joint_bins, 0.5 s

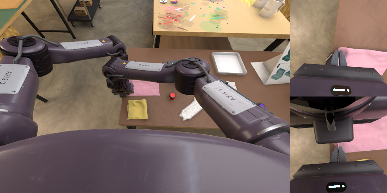R joints 70 -16 -101 58 -75 -29 158, 458 131 16, 27 -7 -96, 8 -99 10, 3. L joints 80 26 -108 73 -63 -2 -37, 542 141 14, 3 -4 -100, 8 -100 5, 3. Torso joints 746. Base. Camera 118 5 657, 45 2 -89, 5 -100 0

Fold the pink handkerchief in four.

141 158 141 175 118 130 144 13 140 120 135 135 110 128 141 0 128 128 128 128
